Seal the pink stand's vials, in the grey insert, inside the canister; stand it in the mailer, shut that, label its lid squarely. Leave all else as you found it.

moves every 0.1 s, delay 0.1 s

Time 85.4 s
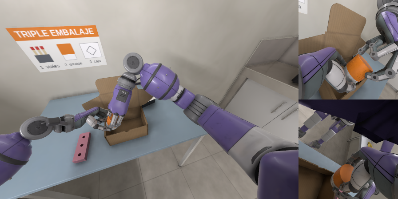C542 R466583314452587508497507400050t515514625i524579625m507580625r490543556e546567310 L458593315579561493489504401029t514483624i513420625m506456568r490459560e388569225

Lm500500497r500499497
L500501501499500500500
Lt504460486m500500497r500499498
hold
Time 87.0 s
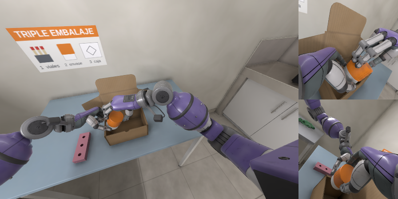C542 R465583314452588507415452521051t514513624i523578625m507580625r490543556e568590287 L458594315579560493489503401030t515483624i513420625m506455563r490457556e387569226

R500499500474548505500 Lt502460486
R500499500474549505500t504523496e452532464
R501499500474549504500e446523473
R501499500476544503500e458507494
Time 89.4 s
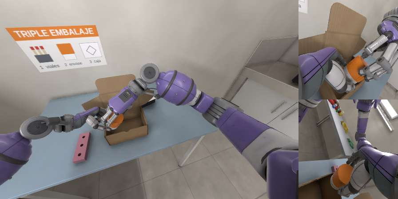C542 R465583314452587508461486409070t515504625i524589625m506589626r490540566e559566309 L458593315579561493489503401030t513482624i513420625m506455563r490457556e388569225

R500500500521463496500e470476514
R500500500514475497500
hold
R500501500501498500500
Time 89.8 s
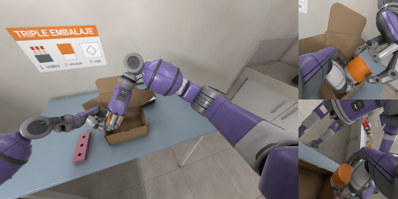C542 R465583314452587508496507400070t515504625i524589625m506589626r490540566e551559313 L458593315579560493489503401030t513482624i514420625m506455563r490457556e388569225

R500500500500500500500
Ri500499500m500499500
R501501500500500502500t500503500i500498500
R503502501500499505500t499500500i500499500
R504502501499500505500t500504500i500495500m500495500
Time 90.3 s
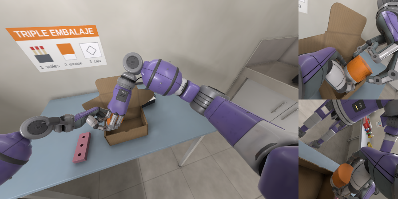C542 R466583314450586508497507400068t515505625i524588625m506589626r490540565e552560312 L458593315579560493489503401030t512482624i514420625m506455563r490457556e388569225

R502501501498501503500t500504500i500495500
Ri500495500m500495500
Rt500504500i500495500m500495500
Rt500504500i500495500m500494499
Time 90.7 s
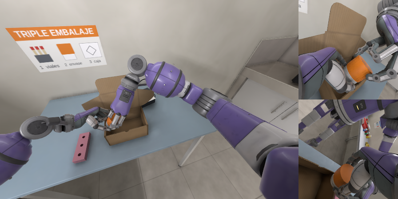C542 R466583314447585506496505400060t515509625i524583625m506584626r490540566e554561312 L458593315579560493489503401030t513482624i514419625m506455563r490457556e388569225

Rt500504500i499500500m500499499 Lt505461487i506540488
Rt500504500i500501500
R500500500500501500500i500497500m500497500
R500500500496508501500t500510499i500492499m500492499r500500498e508501499
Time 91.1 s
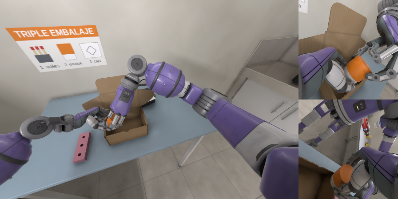C542 R466583314447585506496505400055t515512625i524582625m506583625r490540565e554561312 L458593315579561493489503401030t513482624i513420625m506455563r490457556e388569225

R500500500489517502500t501518498i499488499m500488498r500500497
R501500500481530503500t502519497
R501500500475540503500t502521497i499489499m500488498r500500497
R501500500472545503500r500500497
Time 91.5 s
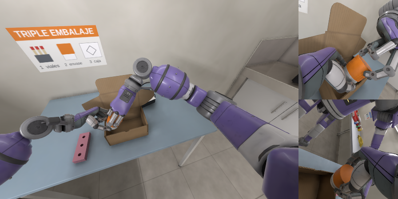C542 R466583314447585507459482411052t515513624i524579625m506580625r490540562e563567308 L458593315579560493489503401030t514482624i513420625m506455563r490457556e388569225

R500500500471546504500e540516478
R500500500472545504500r500500497
R501500501473543504500
R501500500475541504500e525510480
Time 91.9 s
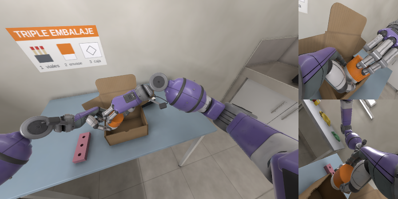C542 R466583314448585507422456456052t515513625i524579625m506580625r490540559e577572300 L458593315579560493489503401030t514482624i513419625m506455563r490457556e388569226

R500500500476540504500r500501498
R500500499477538503500e503526478
R499500499475540503500
R499500500472544504500t502521497r500501499
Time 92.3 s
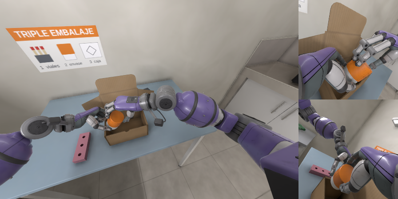C542 R466583314448585507417448521051t515513625i524579625m506580625r490541557e579582291 L458594315579560493489503401030t515482624i513420625m506455563r490457556e388569225

R500499501471546504500
R501500501470548504500
R501500501473544503500t503521497r500501499
R500500500478536502500t502517498i499492499m500491498
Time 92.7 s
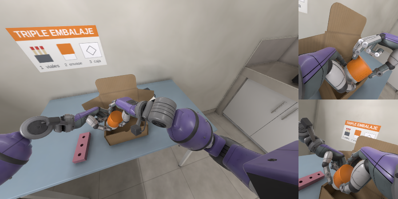C542 R466583314446584506455465582051t515513625i524579625m506580625r490542556e560598279 L458593315579560493489503401030t515482624i513420625m506455563r490457556e388569225

R499500499487521501500t501507500i499497500m500497500
Rt499500500i500501500m500501500r500499501
R500501500501499499500t499499500i500501500m500501500
R500500500503495499500t500499500i500502500m500502500
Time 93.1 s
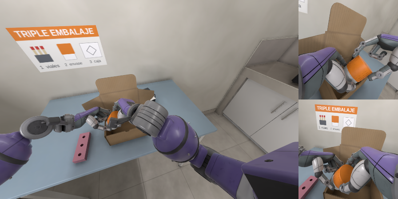C542 R466583314446584507478479595054t515511625i524580626m506581626r490542556e552600277 L458593315579561493489503401030t515482624i513420625m506455563r490457556e388569225

R500500500508487498500t500498500i500502500m500502500
R500500500514478498500t500495500i500506500m500505500r500500501
R500501500520467497500t500492500i500508500m500507500r500499505 Lt502461486
R500501500525459497500t500495500r500499505
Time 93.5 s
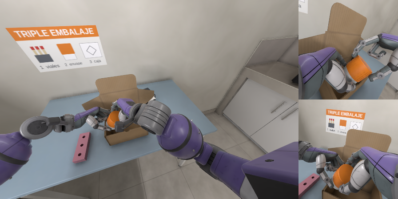C542 R466583314447585507457466584062t515508625i524584626m506585626r490542557e564596281 L458593315579560493489503401030t514482624i513420625m506455563r490457556e388569225

R500500500528454497500i499503500r500499506
R501500500527455497500r500499505
R501499501521466499500
R501499502512480500500
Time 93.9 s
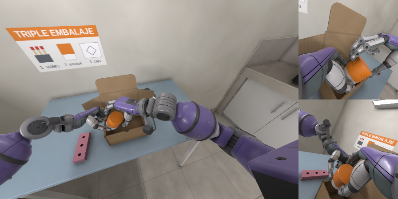C542 R466584314448585507419448527070t515504625i524589626m506589626r490540564e580579292 L458593315579561493489503401030t511482624i514419625m506455563r490457556e388569225

R500500500508487500500r500500501e507478513
R500500500507488499500 Lt506461487
R500500500507488499500
R500500501506489499500
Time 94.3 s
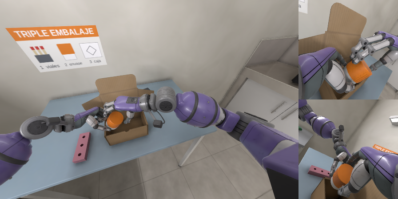C542 R466583314447584507415447504070t515504625i524589626m506589626r490540566e582572297 L458593315579561493489503401030t511482624i514419625m506455563r490457556e388569225

R500500500507489499500
R500500500508487499500
R500501500514478498500
R500500500520468497500 Lt507461487
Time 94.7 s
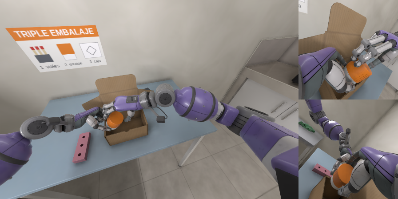C542 R466584315447585507416449482070t515504625i524589626m506589626r490540566e581569300 L458594315579561493489503401030t512482624i514419625m506455563r490457556e388569225

R500499500525461497500
R499499500527456497500
R500500500528455496500
R500500499529454496500
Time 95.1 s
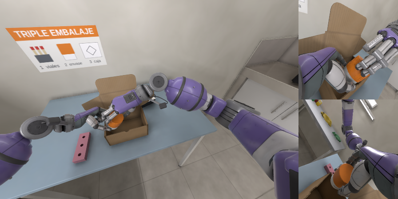C542 R466583315447584507447473420070t515504625i524589626m506589626r490540566e568566307 L458594315579561493489503401030t514482624i514420625m506455563r490457556e388569225

R500500500527457496500
R499500500523464497500
R500500500516475497500
hold
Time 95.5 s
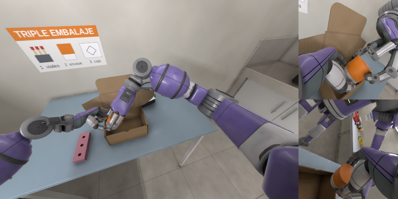C542 R466583314446584506492502400070t515504625i524589626m506589626r490540566e555560312 L458594315579561493489503401030t514482624i514420625m506455563r490457556e388569225

R500500500502497499500
hold
R500500500t500498500
R500500498502502500500t500499500
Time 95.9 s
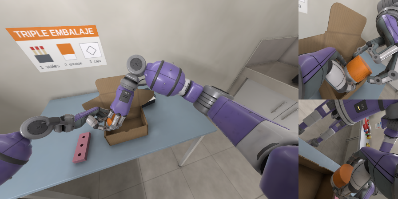C542 R466583314447585506498506400070t515504625i524589626m506589626r490540566e554559313 L458594315579560493489503401030t514482624i514420625m506455563r490457556e388569225

R499500496505504499500t500505500i500498500m500497499
R499500496505504499500t500501500m500497500
R499499498502503500500t500503500i500496500m500495500e504496501
R500500499500502500500t500503500i500496500m500495500
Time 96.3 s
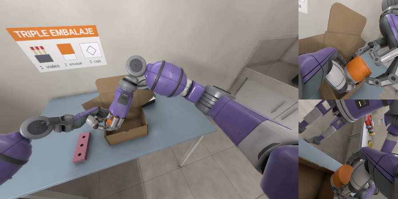C542 R466583314448584513493512401066t515505625i523587626m506586625r490540566e556558313 L458594315579560493489503401030t514482624i514420625m506455563r490457556e388569225

Rt500502500i500496500m500495500
Rt500503500i500496500m500495500
Ri500496500m500495500
Ri500495500m500495500
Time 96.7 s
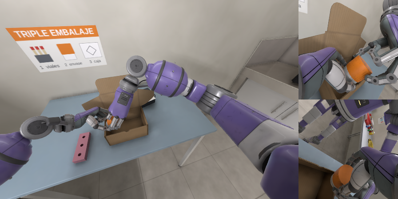C542 R466583313448585514492511401058t515508625i523582626m506580625r490540566e556558313 L458594315579560493489503401030t514482624i514420625m506455563r490457556e388569225

Rt500498500i500495500m500495500
R500500500496506501500i500495500m500499500
R500500500490516503500i500495500m500501500
R501500501483529505500t500499500i500495500
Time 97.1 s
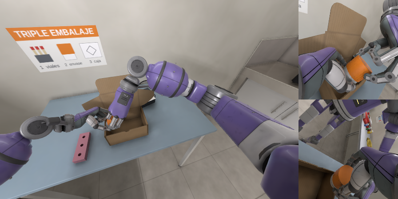C542 R466583313448585514478502403056t515506625i524576626m506579626r490540566e558560312 L458594315579560493489503401030t514482624i514420625m506455563r490457556e388569225

R501500501476539506500t500503500i500498500m500497500
R501500501473545507500t500511499i500495499m500492498r500501498
R500500500472546508500t501519498i499492498m499488497r500500497e539516479
R500500501473545508500t501518498i499492498m499488497r500500497
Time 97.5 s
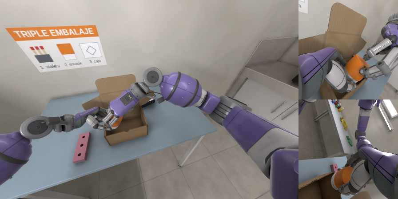C542 R466583313449585514432470433050t515510624i524573625m507578625r490540564e573567305 L458593315579560493489503401030t517482624i513419625m506455563r490457556e388569225

R500500501475542507500t501520498i499489498m499485497r500500497
R500500501476540507500t500519498r500500497e520516479
R500501500477539507500m500485497r500500497 Lt500461486
R500501499477538506500t499520497r500500497e497538471
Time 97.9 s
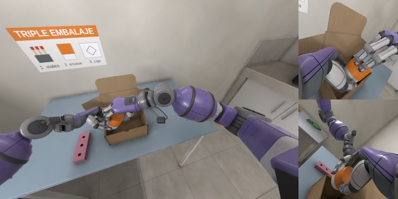C542 R466583313449585513414449494049t516510625i524572625m506577626r490540560e581574296 L458594315579560493489503401029t517482624i513419625m506455563r490457556e388569226

R499500500475542507500r500501497
R500500501473546507500
R500500501472547507500 Lt500461486i507541487
R501500501472547507500t501521497r500501498
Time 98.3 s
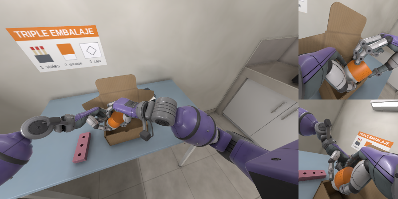C542 R465583313448584513437452560049t515510624i524572625m507577626r490541558e569594282 L458594315579561493489503401029t516482624i516419626m506455563r490457556e388569226

R501500501478537505500
R501502501486524503500
R501502501491514501500t498521497i499492498m499488497r500501499
R501502500492511500500 Lt502462487
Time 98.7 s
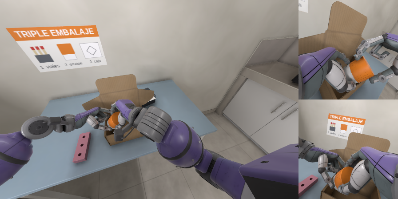C542 R466583314447584514472467590049t517509624i524571625m507575625r490542556e553602273 L458594315579561493490502401029t515481624i526420626m506455563r490457556e388569226

R500502500493509500500e484502499
R499502499493509500500t497519498i499494499m500491499e488500503 Lt504462486
R499502500495506500500t499508500i500498500m500496500
R499502500498501500500t500499500i500501500m500500501 Lt506462486
